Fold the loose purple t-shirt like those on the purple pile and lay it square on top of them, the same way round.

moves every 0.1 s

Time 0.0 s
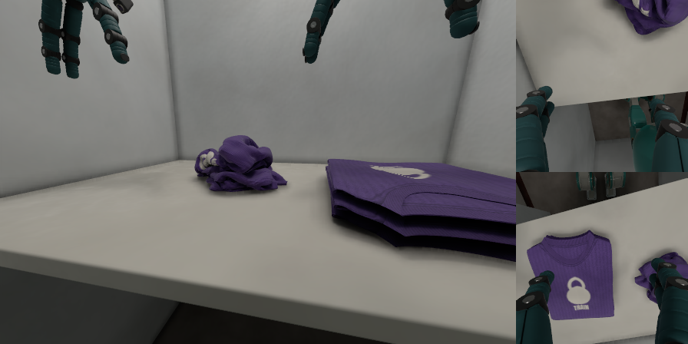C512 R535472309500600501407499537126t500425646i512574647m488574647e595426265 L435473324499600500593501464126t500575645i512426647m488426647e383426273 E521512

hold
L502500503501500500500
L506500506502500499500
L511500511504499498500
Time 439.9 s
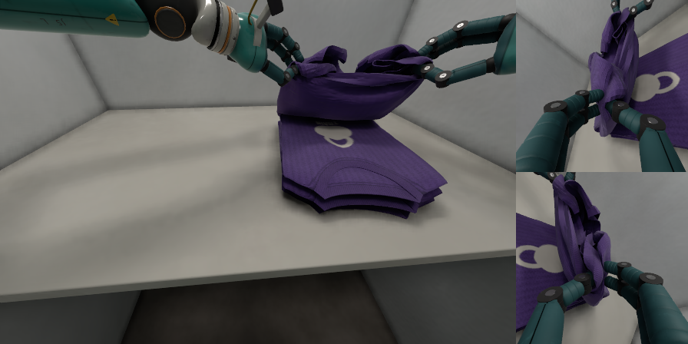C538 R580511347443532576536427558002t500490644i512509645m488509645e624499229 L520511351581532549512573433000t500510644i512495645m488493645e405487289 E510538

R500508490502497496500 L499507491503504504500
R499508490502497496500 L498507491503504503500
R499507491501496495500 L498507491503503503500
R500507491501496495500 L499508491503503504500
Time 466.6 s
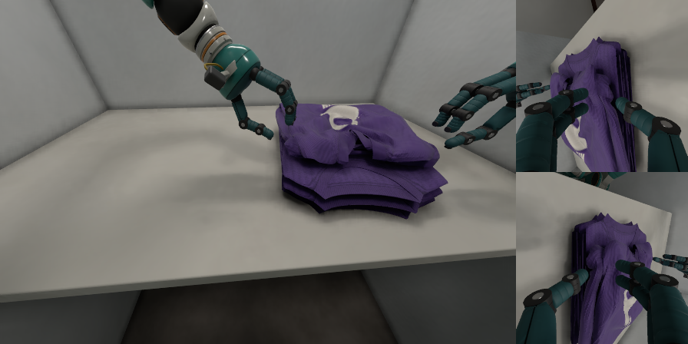C538 R587533320431572493428431493036t500473646i512526647m488526647e613492250 L509533327566572478432570522036t500527646i512474647m488474647e436441296 E510538

R502493498500505496500e511494490 L498493499501495503500
R502492498500505496500 L498492500501495502500
R501493499500505497500 L498493499500496502500
R501491499500504497500 L498492499500496503500
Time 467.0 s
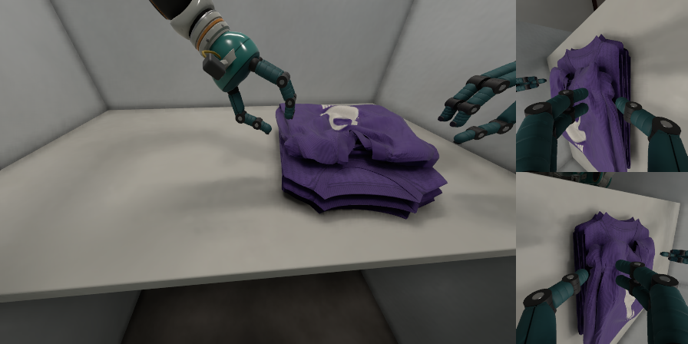C538 R587530319435576499424435499037t500473646i512526647m488526647e617490246 L508530326565574484428567518036t500527646i512474647m488474647e436436295 E510538

R501492498500504496500 L499491499501495503500
R501492498500505496500 L499491499501495502500
R500492498500505497500 L499491498501496502500
R500492498500504497500 L500492498500496503500
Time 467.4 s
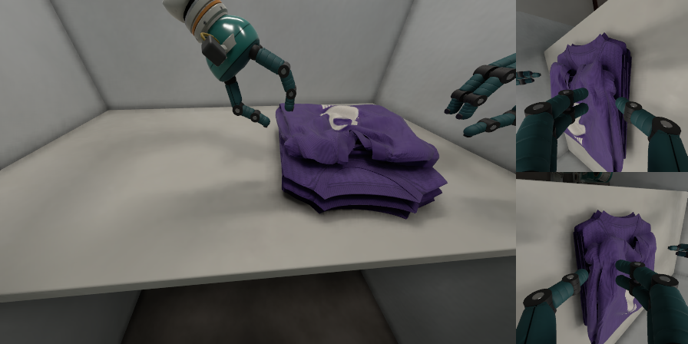C538 R588527319440580503420440505037t500473646i512526647m488526647e620488243 L507526326563577489424564514036t500527646i512474647m488474647e436430292 E510538

R500492498500503497500 L500493499500496502500
R500494499500503498500 L500494499500498501500
R500496500500502498500 L500496499501499501500
L500498500501499501500
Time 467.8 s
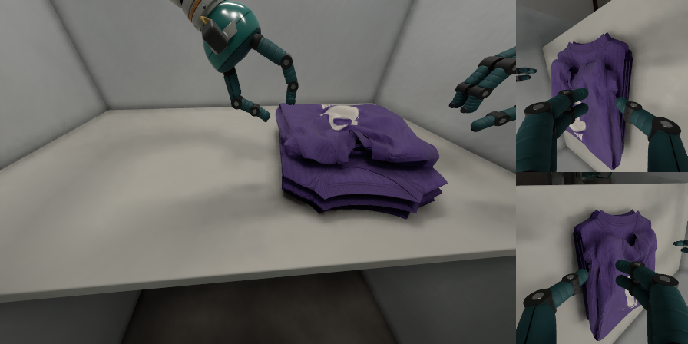C538 R588524318443582505418443508037t500473646i512526647m488526647e622487241 L507524325562578492422562511036t500527646i512474647m488474647e436426290 E510538

hold
hold
hold
R498500499500501500500 L501500498500499500500
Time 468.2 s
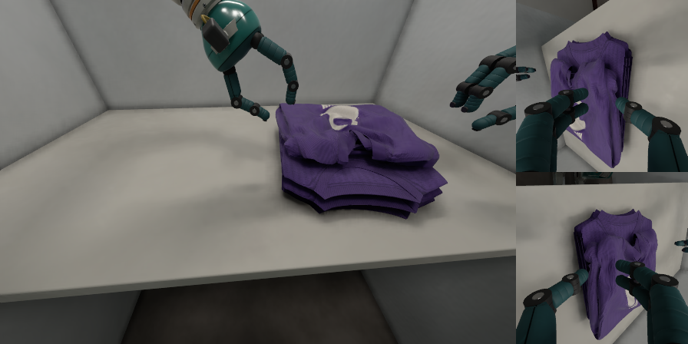C538 R588524318443582506418443508037t500473646i512526647m488526647e622486241 L507524326561579493422562510036t500527646i512474647m488474647e437425290 E510538

R498500497500503501500 L502500497500497500500
R497500495501505501500 L503499495500495500500
R496500495501507501500 L503499494500493499500
R495500494501508501500 L504500493500492499500
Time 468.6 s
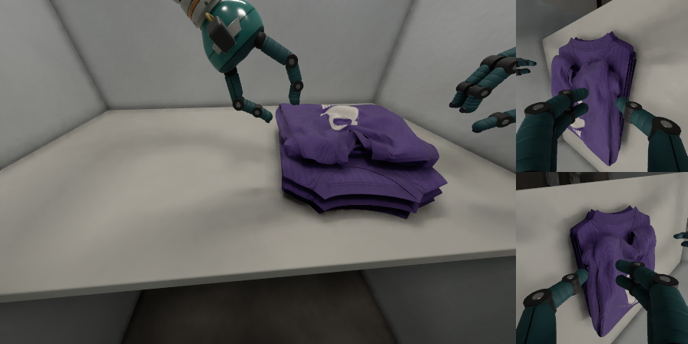C538 R586524316443581511420442514037t500473646i512526647m488526647e624487237 L508524323562578498422562503036t500527646i512474647m488474647e435424289 E510538

R494501493500509501500 L504501492500491499500
R494501493500509501500 L505500491500490500500
R494501494501509501500 L504501491500490500500
R494501494501509501500 L505501492500490499500
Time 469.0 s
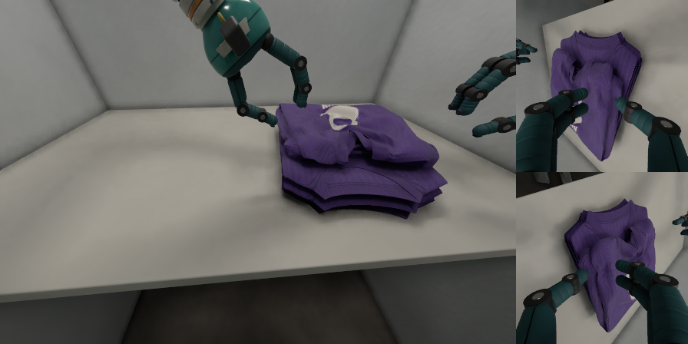C538 R584525314444581520423441525037t500473646i512526647m488526647e627488230 L510524320562578507422563492036t500527646i512474647m488474647e434423288 E510538

R493501494500509501500 L505501493500491499500
R494501494500509501500 L504501494500491499500
R494502494501509501500 L505501493500490499500
R493502494501509501500 L506502493500490499500
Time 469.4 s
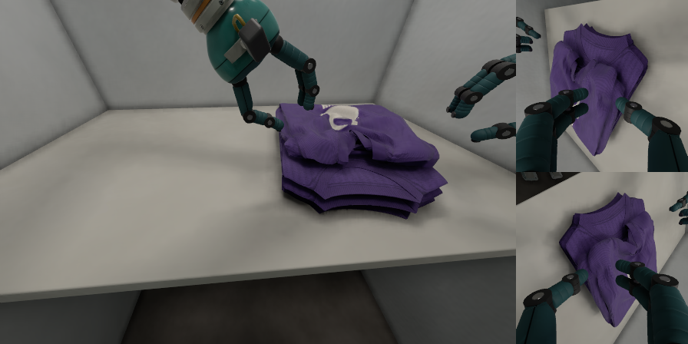C538 R581525311447580528428440534037t500473646i512526647m488526647e630488224 L512524317561577516425564481036t500527646i512474647m488474647e430424289 E510538

R493502495501509501500 L505501493500490499500e490511504
R494502496500510502500 L505502494500490500500e488514505
R494502496500510501500 L505502494500490500500e490515506
R493503496501509501500 L505502495500490499500e493515506
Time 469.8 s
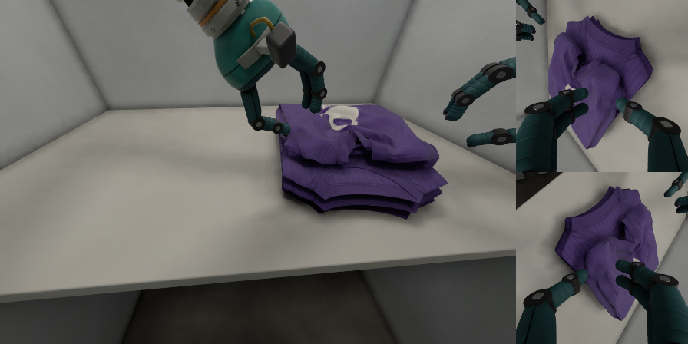C538 R578526310450579536435438544037t500473646i512526647m488526647e632488219 L515525314559577526429564470036t500527646i512474647m488474647e426430291 E510538

R494503496501509501500 L505502495500491499500e496515506
R494501496501509501500 L506500495501491499500e498513505
R493503496500509501500 L506502495500490499500
R493504497500509501500e502496494 L507503495500490499500
